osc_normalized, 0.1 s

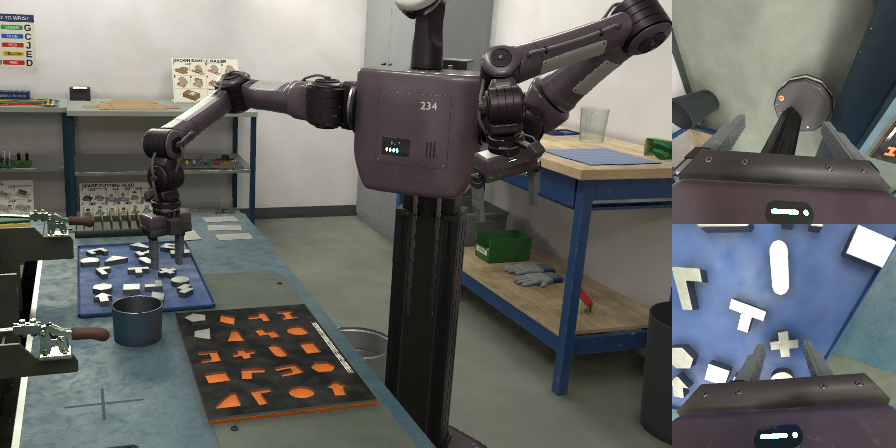R 247 -552 40, 0 0 -100, -90 43 0, 54. L 267 235 281, -25 8 -96, 64 -73 -23, 110. Base. Camera 1763 435 621, -91 -34 -26, -36 93 4

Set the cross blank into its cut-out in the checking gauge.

[0.000, 0.000, -0.015, 0.000, 0.000, 0.000, 0.01, 0.000, 0.000, 0.000, 0.000, 0.000, 0.000, -1.00, 0.000, 0.000, 0.000]
